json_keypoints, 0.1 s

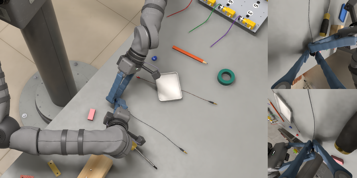R 461 -159 35, -35 69 -63, -13 -70 -70, 1. L 432 -151 44, -13 -70 -70, -13 -69 71, 23. Camera 772 -639 1341, -20 38 -90, 88 48 0
{"right": {"points": [503.6, -242.3, 110.1, 462.6, -151.5, 42.3, 459.9, -166.6, 27.2]}, "left": {"points": [447.4, -67.7, 128.6, 428.8, -166.4, 59.5, 434.5, -136.5, 28.7]}}

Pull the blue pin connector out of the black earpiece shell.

{"right": {"points": [503.7, -242.5, 110.1, 462.6, -152.2, 41.9, 460.1, -166.2, 27.8]}, "left": {"points": [447.1, -68.4, 127.9, 429.1, -163.6, 55.2, 433.5, -140.6, 31.6]}}
